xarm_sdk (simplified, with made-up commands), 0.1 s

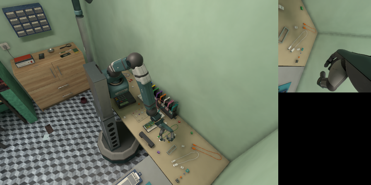R 134 -615 300, -45 -62 -64, 81 -58 0, 9, tips 18 30 106, 18 64 108, 7 43 74. Base. Camera -266 -878 1249, 37 58 -73, 85 -53 1
arm.set_servo_cartesian([134.2, -615.1, 299.6, 180.0, 50.1, 54.4])
arm.set_gripper_position(75)
arm.move_thumb(17.6, 30.2, 106.5)
arm.move_index(17.6, 63.9, 107.5)
arm.move_middle(6.6, 43.5, 74.2)
base.move(0.0, 0.0, 0.0)

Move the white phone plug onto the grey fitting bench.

arm.set_servo_cartesian([133.4, -615.1, 299.7, 179.9, 50.1, 54.3])
arm.set_gripper_position(78)
arm.move_thumb(17.8, 30.4, 106.3)
arm.move_index(17.4, 63.6, 107.4)
arm.move_middle(6.6, 43.5, 74.4)
base.move(22.1, 0.0, -0.3)
